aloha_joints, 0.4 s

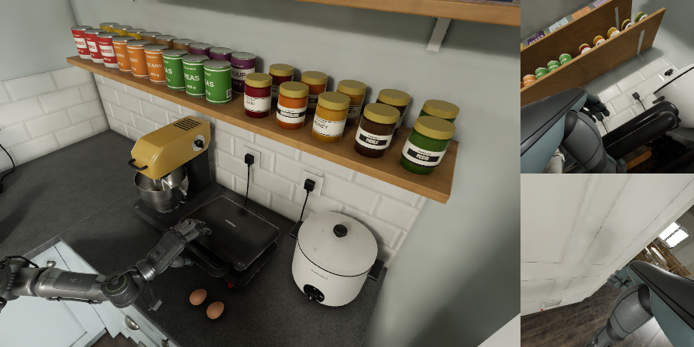R joints 69 58 83 54 -115 12, 689 -496 526, 0 0 -100, 100 0 0, 114, tips 18 -13 147, 25 124 148, 5 125 149, -15 125 145, -33 123 122. L joints -31 39 134 -59 -53 91, 410 572 155, 71 49 -50, -39 -32 -86, 85, tips 18 1 146, 25 -102 149, 5 -102 149, -15 -103 145, -32 -104 130. Torso joints 843. Camera 453 -6 865, 18 78 -60, 98 -19 5
[-0.549, 0.689, 2.339, -1.033, -0.930, 1.592, 0.75, 0.018, 0.001, 0.146, 0.025, -0.102, 0.149, 0.005, -0.102, 0.149, -0.015, -0.103, 0.145, -0.032, -0.104, 0.130, 1.203, 1.008, 1.452, 0.935, -2.013, 0.214, 1.00, 0.018, -0.013, 0.147, 0.025, 0.124, 0.148, 0.005, 0.125, 0.149, -0.015, 0.125, 0.145, -0.033, 0.123, 0.122, 0.843]

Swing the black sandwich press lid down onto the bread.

[-0.559, 0.594, 2.238, -1.089, -0.809, 1.640, 0.66, 0.017, -0.009, 0.148, 0.025, -0.103, 0.149, 0.005, -0.102, 0.149, -0.015, -0.103, 0.145, -0.033, -0.105, 0.130, 1.202, 1.008, 1.453, 0.935, -2.012, 0.215, 1.00, 0.018, -0.013, 0.147, 0.025, 0.124, 0.148, 0.005, 0.125, 0.149, -0.015, 0.125, 0.145, -0.033, 0.123, 0.122, 0.843]
